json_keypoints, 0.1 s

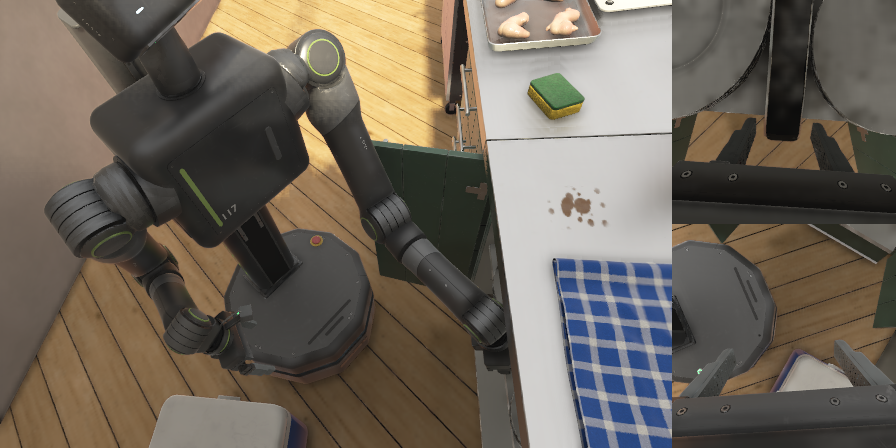R 232 -197 116, 14 32 -94, 95 -31 4, 110. L 630 158 50, 23 19 -95, 61 -79 0, 61. Camera 640 -169 959, -49 31 -82, 71 69 -16
{"right": {"points": [214.3, -235.6, 228.0, 169.9, -177.2, 113.0, 293.3, -217.7, 118.2]}, "left": {"points": [602.1, 135.9, 164.8, 654.9, 126.1, 50.1, 605.8, 190.2, 50.5]}}

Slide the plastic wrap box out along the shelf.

{"right": {"points": [214.2, -235.8, 227.9, 169.8, -177.4, 112.8, 293.2, -218.0, 118.0]}, "left": {"points": [616.8, 147.8, 155.2, 662.9, 132.6, 38.3, 613.8, 196.7, 38.4]}}
